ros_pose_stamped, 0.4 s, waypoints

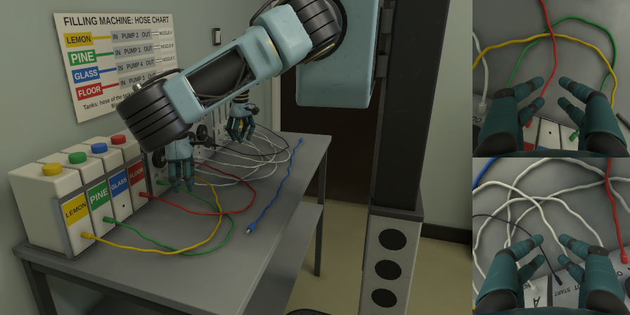R 414 -280 109, 2 1 -100, 43 90 2, 21, tips 18 -19 131, 19 18 131, -19 18 131, -19 -18 131. L 409 129 109, -2 -2 -100, -41 91 -1, 21, tips 18 19 131, 19 -19 131, -19 -18 131, -19 19 131. Base. Camera -61 815 501, 39 -85 -37, -92 -40 -5
right_pose: {position: {x: 0.4139, y: -0.2797, z: 0.1090}, orientation: {x: 0.219, y: 0.976, z: 0.009, w: 0.007}}
right_gripper: {position: 0.0213}
right_thumb: {thumb_x: 0.0182, thumb_y: -0.0190, thumb_z: 0.1311}
right_index: {index_x: 0.0186, index_y: 0.0184, index_z: 0.1308}
right_middle: {middle_x: -0.0186, middle_y: 0.0184, middle_z: 0.1312}
right_ring: {ring_x: -0.0186, ring_y: -0.0184, ring_z: 0.1313}
left_pose: {position: {x: 0.4089, y: 0.1294, z: 0.1093}, orientation: {x: 0.209, y: -0.978, z: 0.006, w: 0.013}}
left_gripper: {position: 0.0211}
left_thumb: {thumb_x: 0.0185, thumb_y: 0.0187, thumb_z: 0.1312}
left_index: {index_x: 0.0186, index_y: -0.0186, index_z: 0.1308}
left_middle: {middle_x: -0.0186, middle_y: -0.0185, middle_z: 0.1311}
left_ring: {ring_x: -0.0186, ring_y: 0.0186, ring_z: 0.1311}
base: {forward: 0.0000, left: 0.0000, turn_left: 0.000}

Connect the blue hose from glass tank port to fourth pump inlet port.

right_pose: {position: {x: 0.3435, y: -0.4249, z: 0.1025}, orientation: {x: 0.451, y: 0.892, z: 0.014, w: -0.016}}
right_thumb: {thumb_x: 0.0182, thumb_y: -0.0188, thumb_z: 0.1310}
right_index: {index_x: 0.0186, index_y: 0.0186, index_z: 0.1308}
right_middle: {middle_x: -0.0186, middle_y: 0.0189, middle_z: 0.1310}
right_ring: {ring_x: -0.0186, ring_y: -0.0183, ring_z: 0.1313}
left_pose: {position: {x: 0.3237, y: 0.1350, z: 0.0946}, orientation: {x: 0.431, y: -0.902, z: 0.010, w: 0.021}}
left_thumb: {thumb_x: 0.0185, thumb_y: 0.0186, thumb_z: 0.1312}
left_index: {index_x: 0.0186, index_y: -0.0185, index_z: 0.1309}
left_middle: {middle_x: -0.0186, middle_y: -0.0190, middle_z: 0.1309}
left_ring: {ring_x: -0.0186, ring_y: 0.0192, ring_z: 0.1309}
